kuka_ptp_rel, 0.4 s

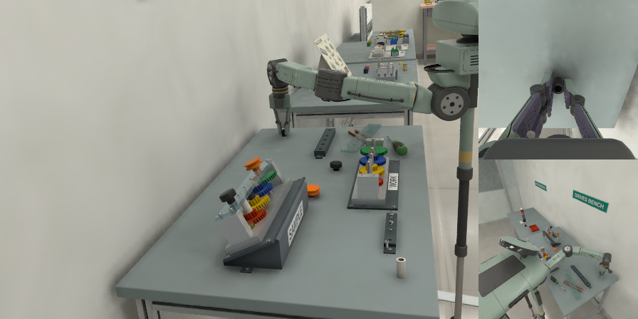R joints 1 103 93 70 76 92 36, 728 -366 27, 0 0 -100, 96 -28 0, 15. Torso joints 604. Base. Camera 793 1551 568, 6 -95 -32, -99 -3 -11

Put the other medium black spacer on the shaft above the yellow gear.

PTP_REL {A1 0.57, A2 2.28, A3 -1.49, A4 -1.94, A5 -1.53, A6 2.64, A7 0.84}
GRIP(8.7)
